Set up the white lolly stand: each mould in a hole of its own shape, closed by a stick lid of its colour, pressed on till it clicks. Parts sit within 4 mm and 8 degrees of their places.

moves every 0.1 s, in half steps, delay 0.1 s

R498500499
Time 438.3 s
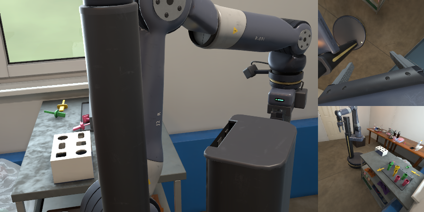C522 R567598434500600500545500589110e499514392

B499498500
B498493500
B496486500
B494479500
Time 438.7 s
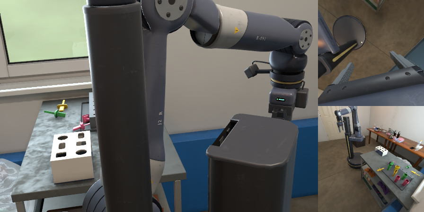C522 R568598435500600500545500589110e500514393

B492472501
B490465501
B488460500
B487455500
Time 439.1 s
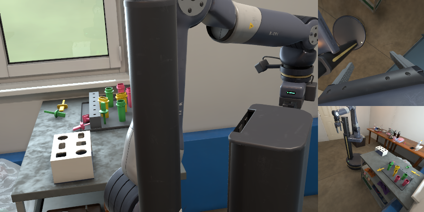C522 R577598446500600500545500589110e508514402

B485449501
B484444501
B482439501
B481437501
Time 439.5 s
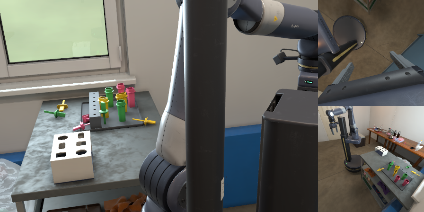C522 R593598463500600500545500589110e524514418

B481434501
B481433501
B480431501
B480432501
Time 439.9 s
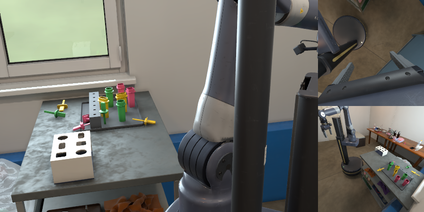C522 R614598486500600500545500589110e544514440

B480432501
B480433501
B481436500
B482438500
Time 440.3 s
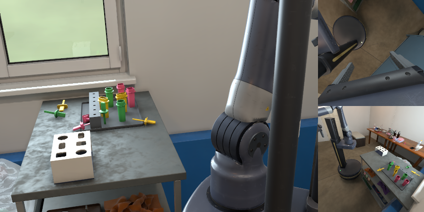C522 R635598509500600500544500590110e565514463

B483440501
B484444501
B485449501
R498498499 B486454501
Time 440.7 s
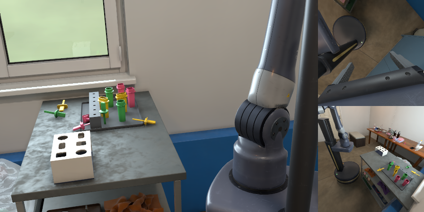C522 R653598529500600500544500590110e583514483

B488460501
B490466500
B492471500
B494479500
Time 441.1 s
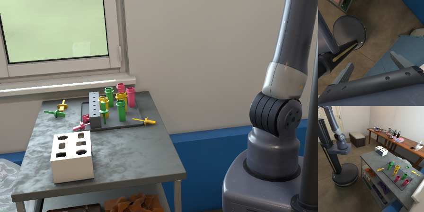C522 R665598542500600500544501590110e596514497

B496486500
B498493500
B500495503
B502491509
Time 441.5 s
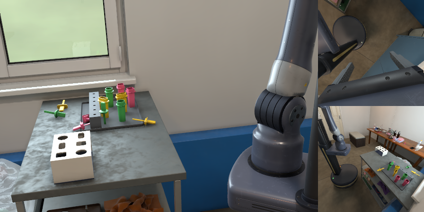C522 R668598546500600500544500590110e601514503

B505482517
B508472526
B511464534
B514456542
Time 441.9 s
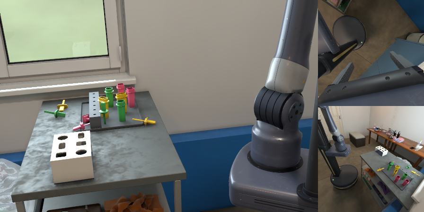C522 R666598560500600500538500592110e601514510

B516450548
B518445554
B520440558
B521438560
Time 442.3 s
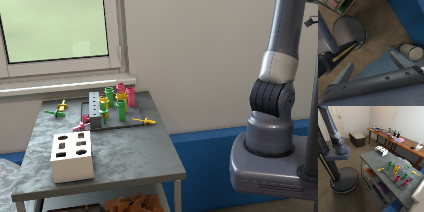C522 R658598588500600500526500597110e600514533

B521437561
B521435563
B521437561
B521437561
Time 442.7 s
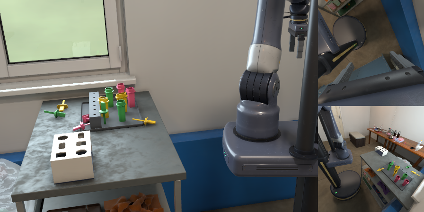C522 R637598632500600500505500600110e594514562

B519442556
B517446552
B515453545
B512460538
